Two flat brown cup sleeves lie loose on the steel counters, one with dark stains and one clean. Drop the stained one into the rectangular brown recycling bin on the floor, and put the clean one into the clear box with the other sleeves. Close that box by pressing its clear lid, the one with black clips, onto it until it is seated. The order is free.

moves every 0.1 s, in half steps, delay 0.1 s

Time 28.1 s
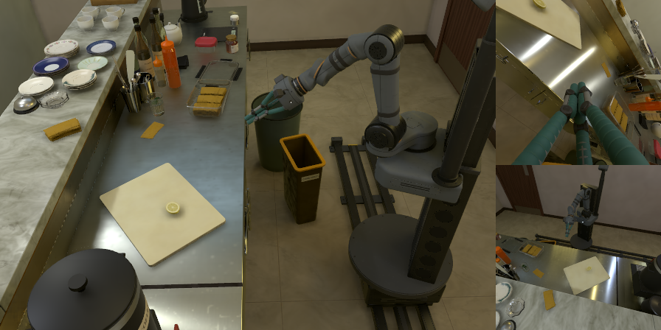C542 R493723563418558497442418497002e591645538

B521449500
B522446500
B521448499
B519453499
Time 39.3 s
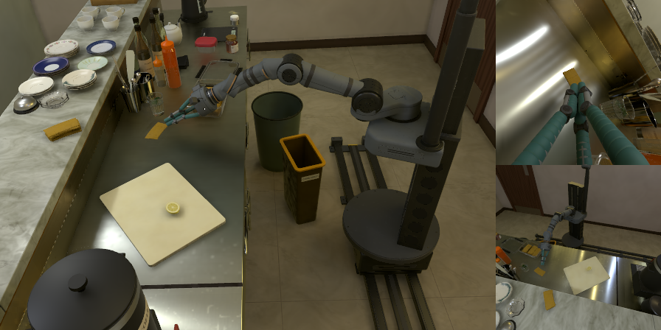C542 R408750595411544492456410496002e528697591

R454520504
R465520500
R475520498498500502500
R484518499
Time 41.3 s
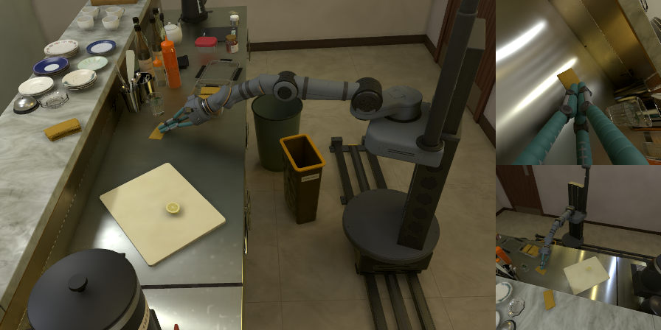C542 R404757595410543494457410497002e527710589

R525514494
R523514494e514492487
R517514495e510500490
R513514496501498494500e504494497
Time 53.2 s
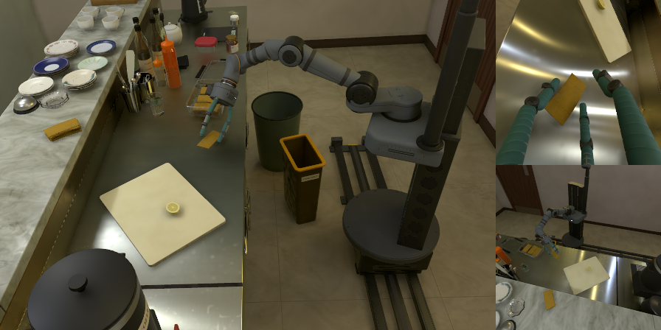C542 R451754577461564434467423445080e532686609

hold
R503508506
hold
hold
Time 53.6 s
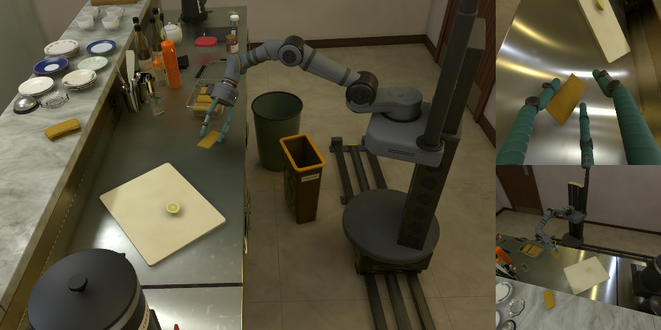C542 R452754577461564433467423446074e533685610

hold
hold
hold
R500496500
R500488502
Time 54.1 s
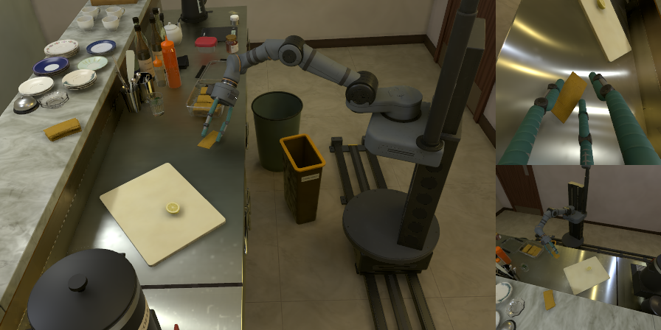C542 R452754578461564434467423445061e533685610

R503470504
R504456510500502502500
R503442516500506500500
R502434524500512500500
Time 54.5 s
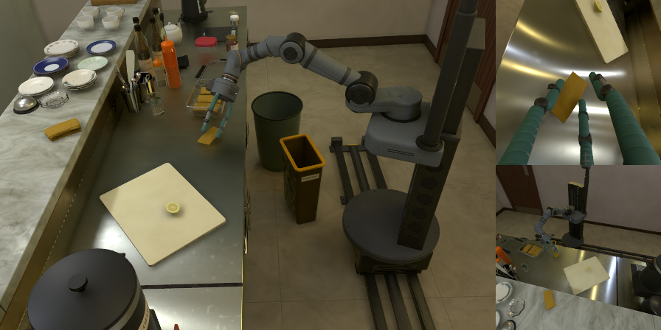C542 R452747580460564434467423445061e535680610

R500428535500520500500
R497424541500528500500
R496430547500532500500
R497442555500534500500
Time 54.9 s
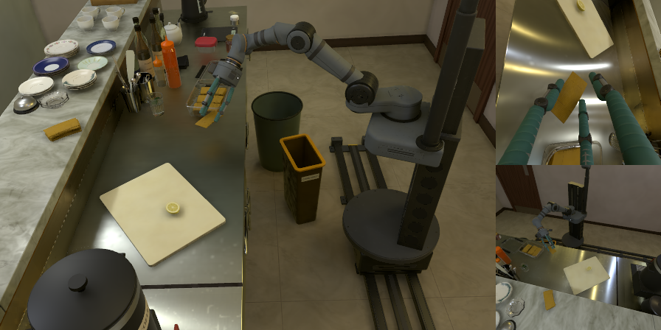C542 R452731588449564442458423452061e544669609

R497458565500538500500
R498472569500542500500
R498484573500546500500
R499492575500546500500
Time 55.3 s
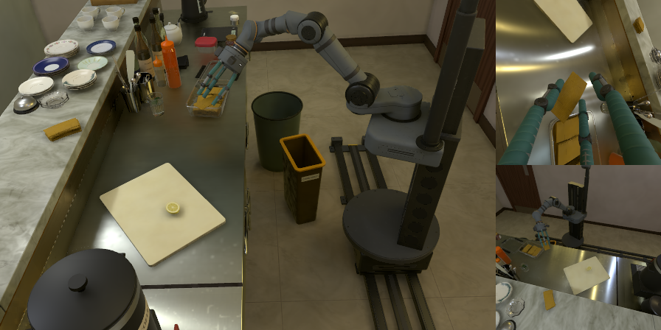C542 R451722602434564460445423467061e553661606

R499496577500546500500
R499498579500548500500
R499498579502548500500
R501498577502546498500
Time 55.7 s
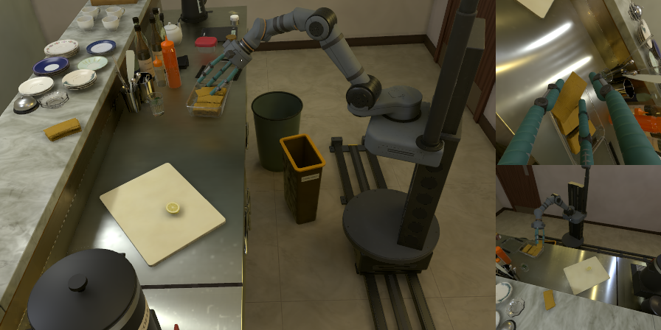C542 R451721620424564486437423489061e558658603

R502498571502540498500
R500498559502534500500
R499498541500526500500
R500498522500516500500
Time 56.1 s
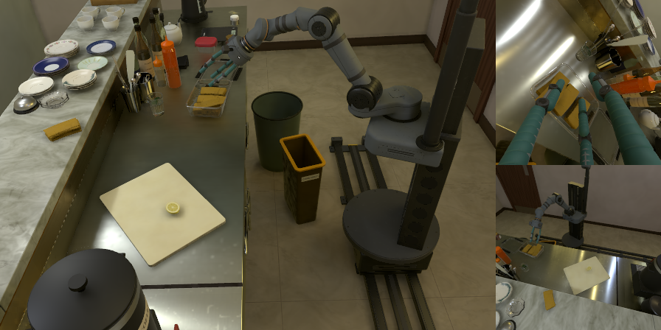C542 R452721634424564508436423507059e558658601

R500500510
hold
hold
hold
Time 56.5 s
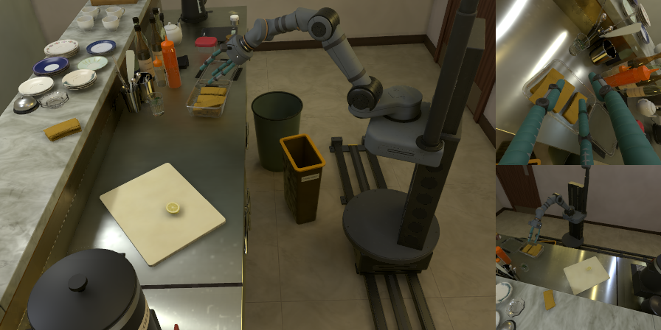C542 R452721636424564512436423510059e558658601

hold
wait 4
R501506496500500498513
R501512494499498496500
R498522488501494492500
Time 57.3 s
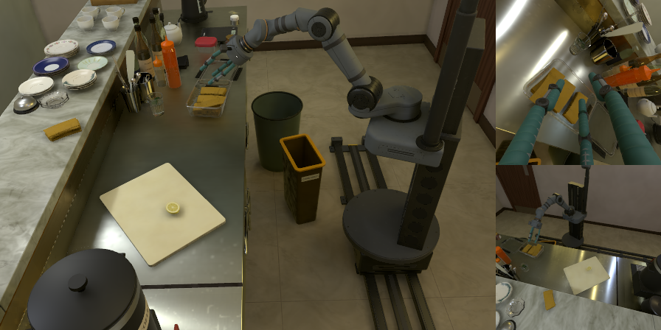C542 R452722635425565511435424510064e558658601

R497532484500492488500
R496542478497490484500
R496548476497490482500
R497544480499490484500
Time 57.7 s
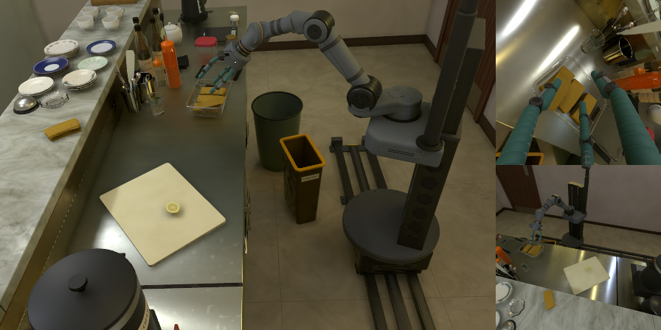C542 R451731631433574505426432506072e553661603

R497534482500492488500
R498524488499494492500
R499516492499496494500
hold
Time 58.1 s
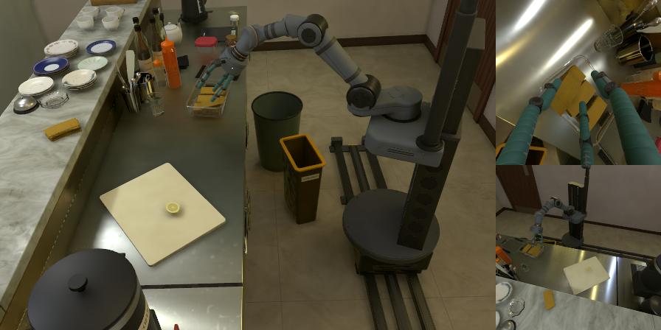C542 R450737628438579502421438502072e549664604

hold
hold
hold
hold
hold
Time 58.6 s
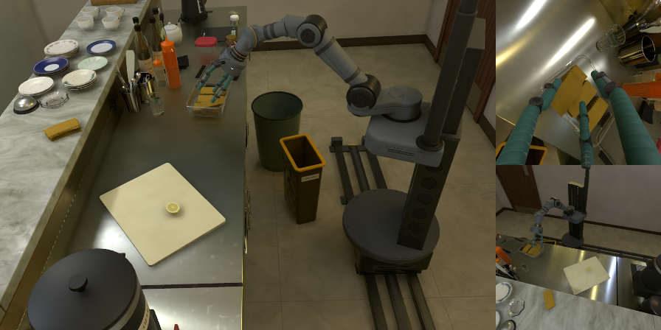C542 R450737628438579501421438502072e549664604

hold
R500506500
R498514500
R496524501
R496528501
R498524502
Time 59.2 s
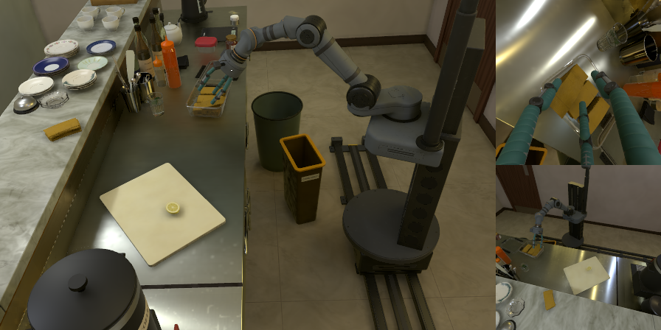C542 R450741628438579501421438502072e547666604

R498516500
R500510500
R500504498
hold
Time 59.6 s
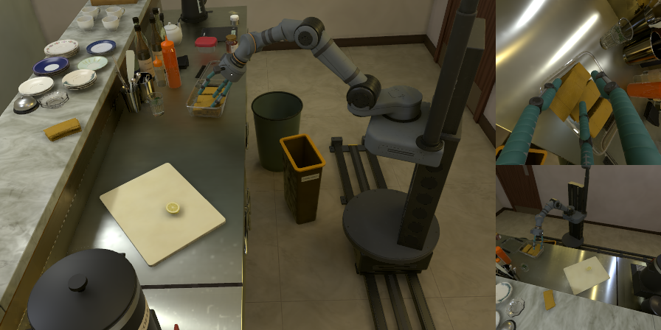C542 R450744628438579502421438502072e547667605

R500500500500500500486
R500500500
hold
hold
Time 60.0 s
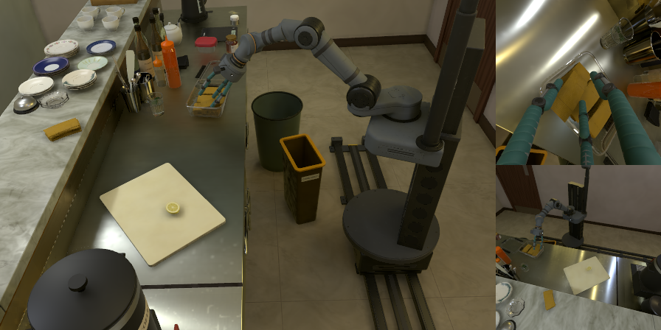C542 R450744628438579502421438502065e547667605

hold
hold
hold
R500500500500500500504
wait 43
R502500500
R504502499
hold
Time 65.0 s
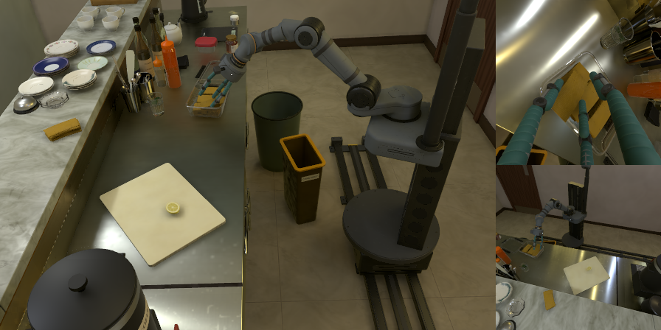C542 R450744628438579502421438502064e547667604

hold
hold
hold
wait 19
R498496502500500500507
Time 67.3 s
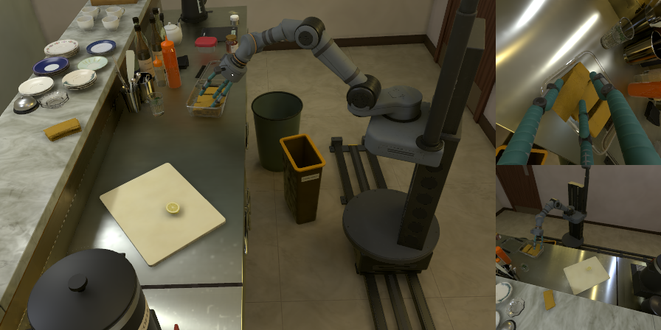C542 R450744628438579502421438502064e547667604

R497490507
R493490517500504502500
R489494528501508506500
R485498541501512508500
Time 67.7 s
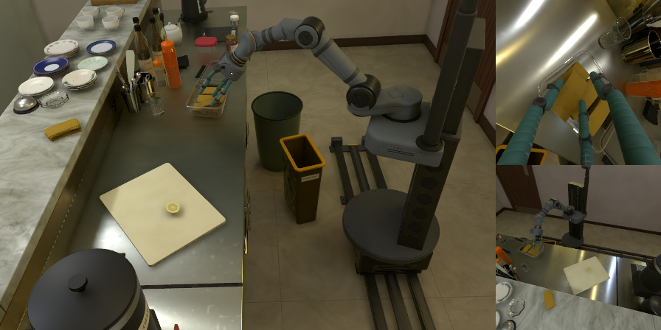C542 R449742631438578503422437503065e547667606

R485502545500512510500
R488506539498510514500
R492508526497506521500e509512503
R498512513498504523500e511518492
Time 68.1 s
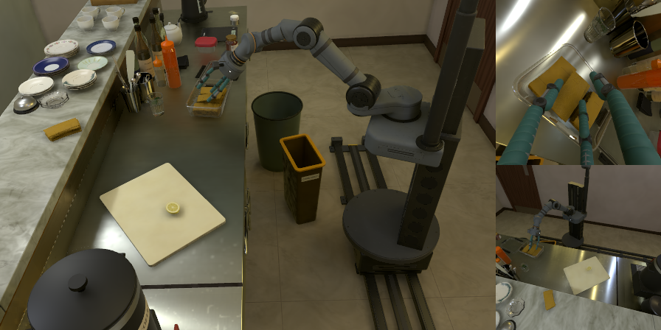C542 R446743640431572507429431510064e547670608

R503514504497502521500e512524488
R502512502500502512500
R500506502501502506500
hold
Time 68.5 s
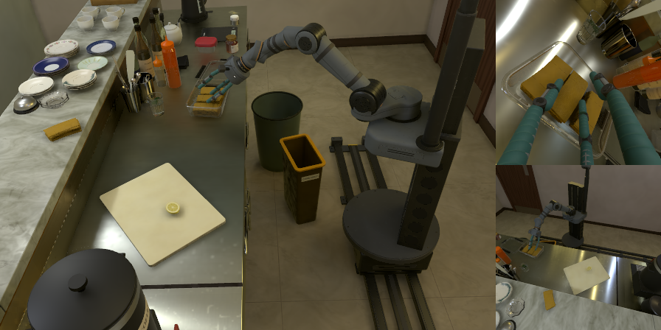C542 R447746641423563508438423512065e549674606

R500502500
hold
hold
hold
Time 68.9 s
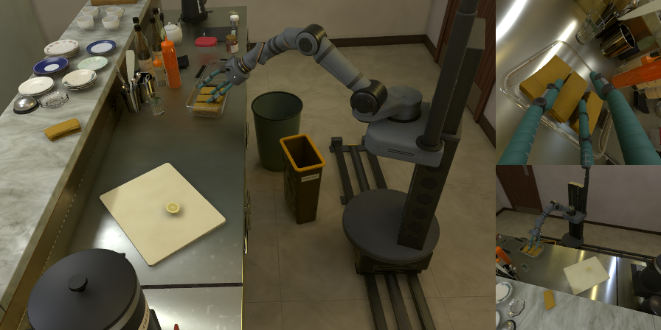C542 R447746641423563508438422512065e549674606

hold
R500502498
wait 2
R500502500498500500510
R500502500498500500509
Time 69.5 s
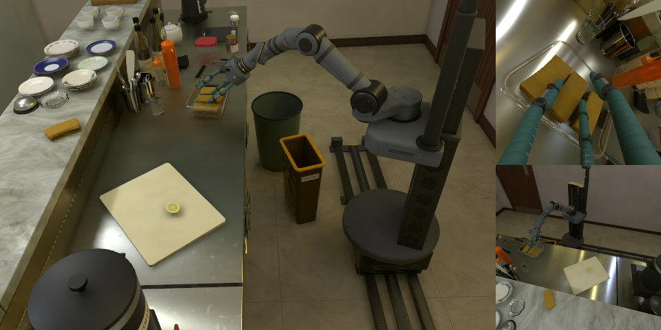C542 R447746641423563508438422512065e549674606

hold
hold
R500498500
hold
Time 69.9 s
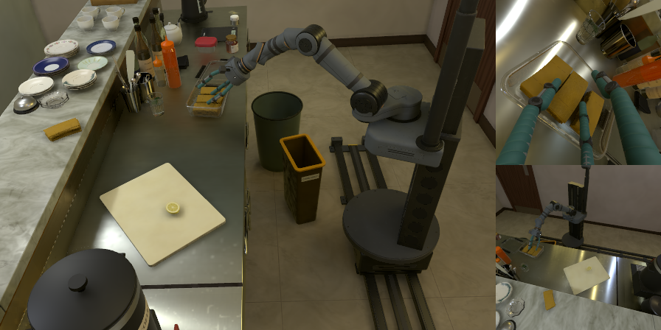C542 R447746641422563508438422513074e549674606

R500498500
hold
R500494500
R502486500
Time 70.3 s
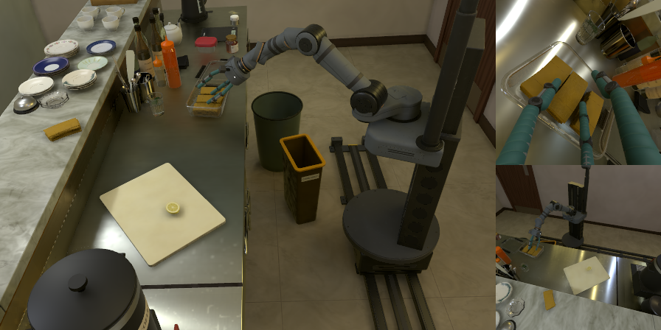C542 R447746641422563508438422513074e549673606

R506474501
R509460503
R512450510496504499527
R518446523490512500500
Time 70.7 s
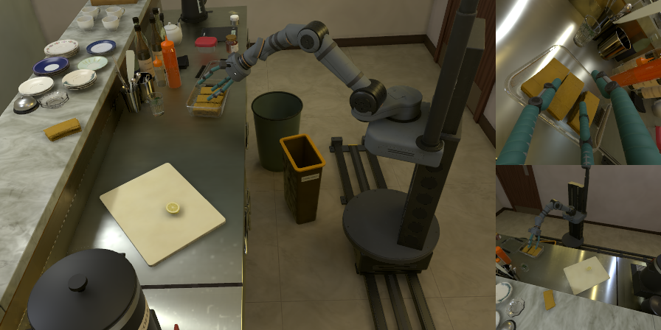C542 R448739641422563508439422513074e552668606

R523450537482520501500
R525458551476528500500
R527466562470534501500
R528468568468538501500
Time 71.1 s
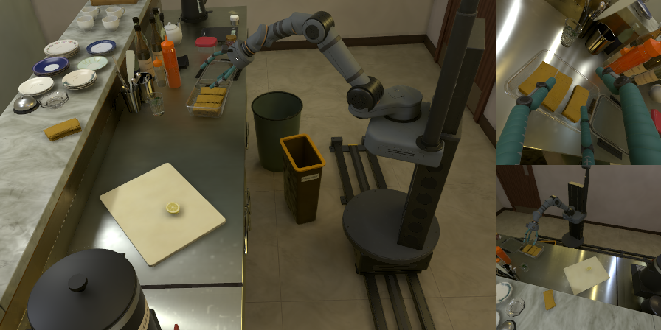C542 R453728650424564513443426535101e556662610

R527470564470536501500
R522474557472532503500
R518482544478524502500
R511488529486516500500
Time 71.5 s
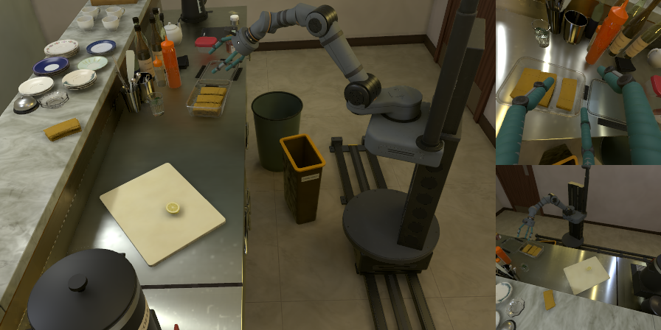C542 R459722664427566517457436564101e559660616

R507494515492510499500
R501498504498504500500
hold
R500500500
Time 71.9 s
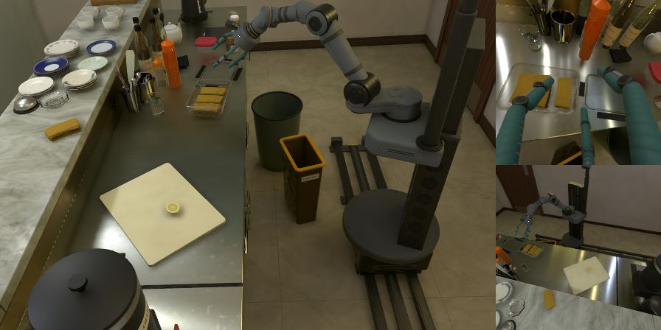C542 R460721667428567518461439569101e559660617

hold
hold
R498506513504496499509
R495512529510490498500
R493524556516484497500
